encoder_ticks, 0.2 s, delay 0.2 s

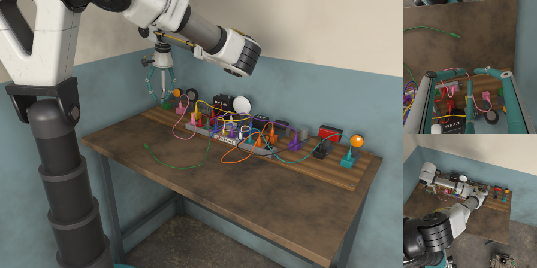R joints 42 47 -60 122 58 -91 43, 489 -154 161, 9 12 -99, 93 35 13, 26, tips 0 -19 199, 17 9 199, -17 10 199. Torso joints 517. Base. Camera -655 -488 608, 88 13 -46, 14 -99 -1
2526,2578,1370,3439,2707,1012,2536,26,0,-19,199,17,9,199,-17,10,199,517,0,0,2048

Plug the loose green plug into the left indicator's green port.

2359,2645,1366,3609,2545,1061,2852,26,0,-19,199,17,9,199,-16,10,199,517,0,0,2048
